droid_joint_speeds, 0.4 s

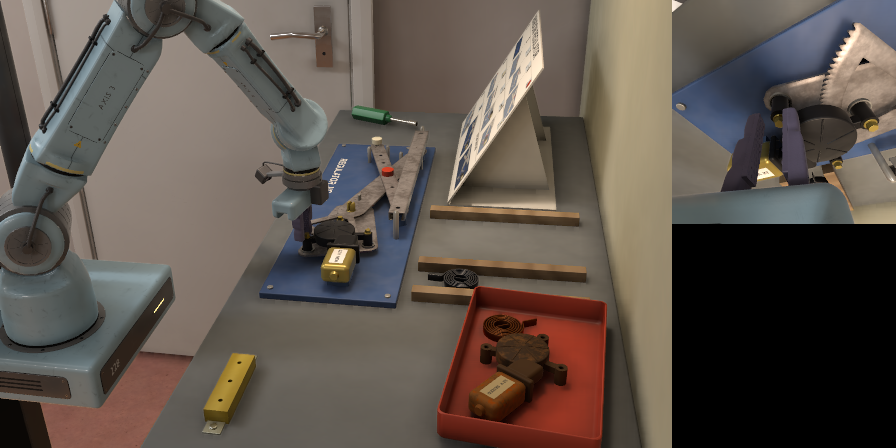R joints -25 30 12 116 -20 40 47, 429 255 54, 0 1 -100, 23 97 1, 19. Torso joints 572. Base. Camera 769 -1006 727, -19 87 -46, 98 20 -4

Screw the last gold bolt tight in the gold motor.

[0.37, 0.04, 0.48, 0.04, -0.46, 0.06, -1.61, 0.83, 0.000, 0.000, 0.000, 0.000]
